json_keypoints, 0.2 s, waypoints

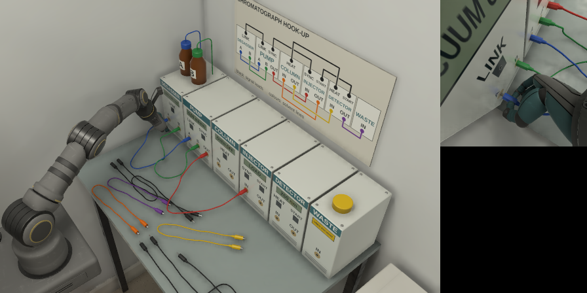R 640 295 53, 48 63 -61, 5 -72 -69, 1, tips 16 29 90, 15 48 92, 6 38 53. Base. Camera 21 -898 1163, 44 59 -68, 80 -61 -1
{"arm": {"points": [582.1, 219.2, 126.2, 639.3, 302.1, 60.1, 640.4, 287.0, 45.6], "thumb": [16.0, 29.2, 89.9], "index": [15.4, 47.8, 91.5], "middle": [5.6, 37.6, 52.9]}, "base": [0.0, 0.0, 0.000]}

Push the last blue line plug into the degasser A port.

{"arm": {"points": [580.6, 220.7, 126.9, 641.4, 301.1, 61.1, 642.1, 286.8, 47.3], "thumb": [18.1, 46.2, 79.9], "index": [19.4, 30.8, 79.5], "middle": [5.6, 37.7, 53.6]}, "base": [0.0, 0.1, 0.000]}
